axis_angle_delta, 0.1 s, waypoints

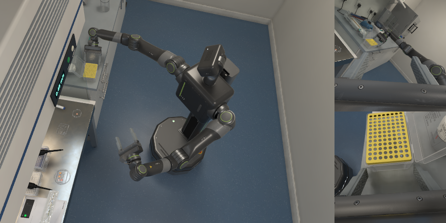R 423 -693 929, 48 55 -69, 75 -66 0, 86. L 630 -24 1215, -29 -95 -6, -79 21 57, 80. Camera 964 391 2479, -41 -27 -87, -76 63 17

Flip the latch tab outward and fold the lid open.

right position: -1.9 -2.3 4.0; rotation: -0.46 0.81 0.37 0.2; gripper: 10.4
left position: 0.0 0.0 0.0
